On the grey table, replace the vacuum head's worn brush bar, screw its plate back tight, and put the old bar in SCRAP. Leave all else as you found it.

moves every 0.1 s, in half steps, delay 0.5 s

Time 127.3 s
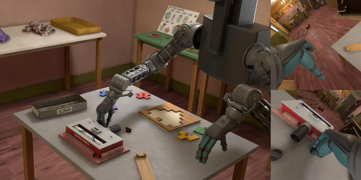C523 R476730673500600500430500429007t515535625i523557626m507557625r490541557e541677766 L577673522501600499584500554096t515512623i521394624m504394625r487393622e665676562

R438448446500504500500
R425468437500504500500
R430480441
R448488456
R467494471
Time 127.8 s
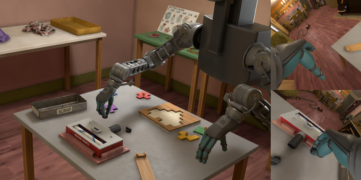C523 R474712671500600500429500430007t515535625i523557626m507557625r490544556e535674764 L576673522501600499584500554096t515512623i521394624m504394625r487393622e664676562

R483498487498502501500
hold
hold
hold
hold
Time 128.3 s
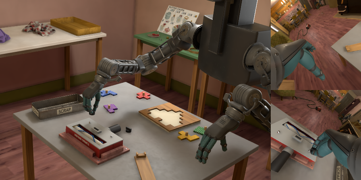C523 R458705658500600500427501432007t515535625i523557626m507557625r490544555e525676747 L576673522501600499584500554096t515512623i521394624m504394625r487393622e664676562

R502512499
R503526498
R507538496
R504538495
R502530496
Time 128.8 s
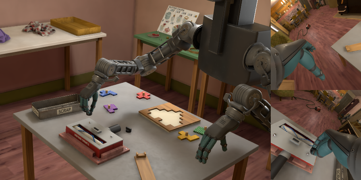C523 R457705656500600500426500432007t515535625i523557626m507557625r490544555e525676746 L576673522501600499584500554096t515512623i521394624m504394625r487393622e665676562

R501522497
R500518500
R500518500500502500500
R500512500500510500500
R500504500500522500500i499490497m499493497
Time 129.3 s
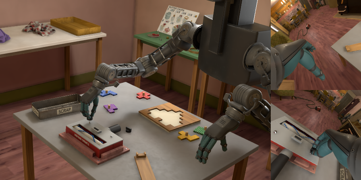C523 R458712656500600500426500432007t515535625i523557626m507557625r490544555e527678746 L576673522501600499584500554096t515512623i521394624m504394625r487393622e665676562

R500504500500536500500
R500504500500548500500
R500504500502556499500
R500504500502560499500
R502504499500556500500e507516461
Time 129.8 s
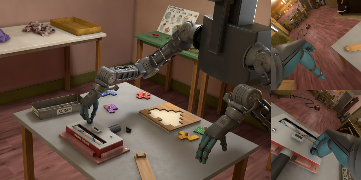C523 R458715656500600500422500437005t515537624i524557626m507557625r490544555e528679745 L576673522501600499584500554096t515512623i521394624m504394625r487393622e665676562

R503504501501548502500
R503504501501534502500
R503504501500524500500
Rt504517494i497491496m499491496
hold
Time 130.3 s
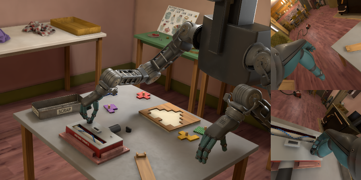C523 R458715655500600500403500477005t514536624i524556626m506557625r490544555e531684736 L576673522501600499584500554096t515512623i521394624m504394625r487393622e664676562

R503504501502502499500
hold
hold
hold
R501498502
